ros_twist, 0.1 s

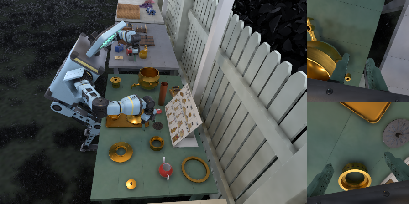R 561 -466 107, 9 -8 -99, 71 70 0, 101. L 467 262 221, 1 0 -100, 0 100 0, 35. Base. Camera 418 -1372 1155, 12 73 -67, 99 -8 9

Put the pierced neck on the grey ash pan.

right_twist: {linear: {x: 0.107, y: -0.203, z: -0.036}, angular: {x: 0.18, y: 0.09, z: -0.01}}
right_gripper: {position: 0.107}
left_twist: {linear: {x: 0.000, y: 0.000, z: 0.000}, angular: {x: 0.00, y: 0.00, z: 0.00}}
left_gripper: {position: 0.035}
cmd_vel: {linear: {x: 0.000, y: 0.000}, angular: {z: 0.00}}
